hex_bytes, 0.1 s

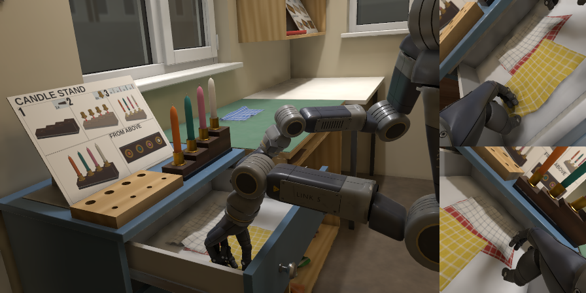R 55 429 947, 0 100 0, -94 0 34, 47, tips 15 16 124, 24 78 125, 6 78 126, -10 40 66, -21 40 59. L 3 473 670, 18 97 -14, 77 -23 -59, 21, tips 15 -29 124, 24 -64 125, 6 -66 125, -10 -40 62, -22 -39 56. Base. Camera 1121, -2 29 96, 100 8 0

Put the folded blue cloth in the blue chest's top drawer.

80080080080080080081C80080080080080080080080080080080080080080080080280E7EE800800800BF08008008008008008008008008008018018137FA7F7811800800800
